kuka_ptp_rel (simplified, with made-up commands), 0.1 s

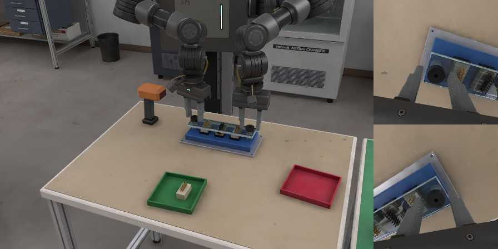R joints 105 -7 -111 78 -71 19 26, 530 28 80, 0 0 -100, -52 -86 0, 41. L joints 109 22 -120 90 -68 17 -33, 574 216 79, -1 0 -100, -17 -99 0, 42. Torso joints 618. Camera 1684 246 744, -84 -18 -51, -18 98 -5

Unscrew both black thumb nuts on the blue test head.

R: PTP_REL {A1 0.28, A2 -0.10, A3 -0.86, A4 0.22, A5 0.96, A6 0.43, A7 10.00}
L: PTP_REL {A1 -0.03, A2 -0.19, A3 -0.40, A4 -0.04, A5 0.40, A6 0.04, A7 -10.46}
